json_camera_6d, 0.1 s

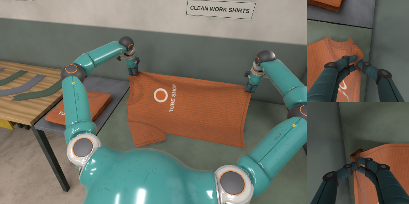R 490 -73 1021, 13 45 88, -24 88 -41, 0, tips 0 -9 145, 12 6 146, -12 5 146. L -102 -177 1158, 12 44 89, 25 -88 40, 0, tips 0 6 145, 12 -9 146, -12 -7 146. Base. Camera 787, 0 -80 -60
{"right": {"position": [0.490, -0.073, 1.021], "rotation": [0.961, 0.160, -0.225, -0.243, 0.879, -0.411], "gripper": 0.000, "thumb": [0.000, -0.009, 0.145], "index": [0.012, 0.006, 0.146], "middle": [-0.012, 0.005, 0.146]}, "left": {"position": [-0.102, -0.177, 1.158], "rotation": [-0.962, -0.171, 0.212, 0.245, -0.882, 0.402], "gripper": 0.000, "thumb": [0.000, 0.006, 0.145], "index": [0.012, -0.009, 0.146], "middle": [-0.012, -0.007, 0.146]}, "base": [0.000, 0.000, 0.000]}

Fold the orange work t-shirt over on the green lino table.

{"right": {"position": [0.490, -0.084, 1.014], "rotation": [0.958, 0.168, -0.230, -0.248, 0.891, -0.381], "gripper": 0.000, "thumb": [0.000, 0.021, 0.125], "index": [0.012, -0.017, 0.133], "middle": [-0.012, -0.019, 0.132]}, "left": {"position": [-0.104, -0.189, 1.151], "rotation": [-0.962, -0.168, 0.214, 0.239, -0.898, 0.370], "gripper": 0.000, "thumb": [0.000, -0.024, 0.124], "index": [0.012, 0.017, 0.133], "middle": [-0.012, 0.016, 0.132]}, "base": [0.000, 0.000, 0.000]}
